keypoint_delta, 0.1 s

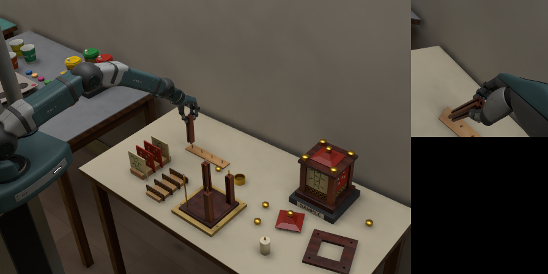R -146 1197 1783, 4 100 -3, 68 -1 74, 20, tips 15 30 124, 24 65 125, 7 65 125. Base. Camera 1361, -4 59 81, 100 7 0

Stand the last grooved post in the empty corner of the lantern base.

R501478467500500504496501496t500503499i500499499m500499500 B500500500
